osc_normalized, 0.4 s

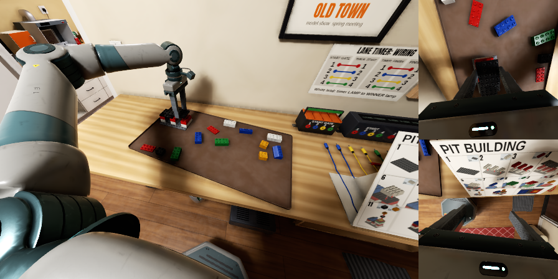R 416 -437 253, 0 0 -100, 0 -100 0, 128. L 621 397 91, -1 0 -100, -100 -6 1, 63. Base. Head 23 46. Camera 129 31 499, 64 27 -72, 39 -92 0

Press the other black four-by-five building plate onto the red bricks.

[-0.002, 0.003, 0.002, 0.000, 0.000, 0.000, -1.00, 0.010, -0.003, -0.085, 0.000, 0.000, 0.000, 0.18, 0.000, 0.000, 0.000, 0.000, 0.000]
